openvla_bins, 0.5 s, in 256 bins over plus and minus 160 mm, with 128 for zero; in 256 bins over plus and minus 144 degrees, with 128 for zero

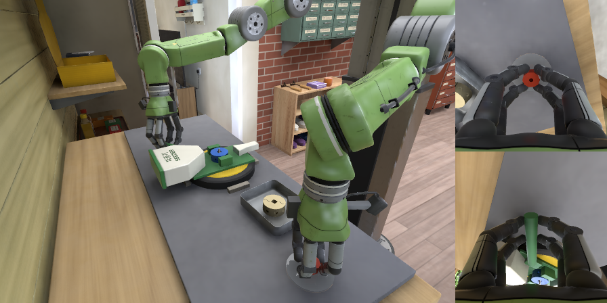R -187 -19 771, 6 95 30, 50 -29 82, 16, tips 18 -16 146, 18 17 146, -18 17 146, -18 -16 146. L 142 187 426, 4 88 47, -5 47 -88, 6, tips 19 11 147, 18 -10 147, -18 -12 147, -18 12 147. Base. Camera 411, -3 -88 -48

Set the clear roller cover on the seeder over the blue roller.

128 128 128 128 128 128 4 128 128 128 128 128 128 128 128 128 128 128 128 128 118 122 128 128 128 0 128 123 126 128 135 125 128 134 125 128 121 125 128 128 128
